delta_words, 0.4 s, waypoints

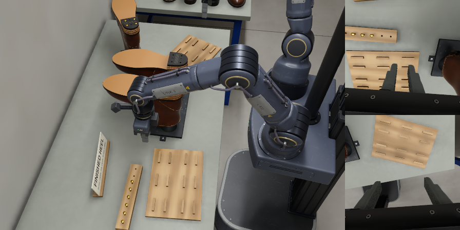R 133 897 1308, 0 100 -1, 27 1 96, 82. L -101 1011 741, 0 100 0, 15 0 99, 20. Base. Camera 1189, -1 77 63, 100 1 0

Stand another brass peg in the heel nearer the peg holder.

R right 0 tipaway 0 L left 54 down 100 near 93 tipaway 0 B500500500
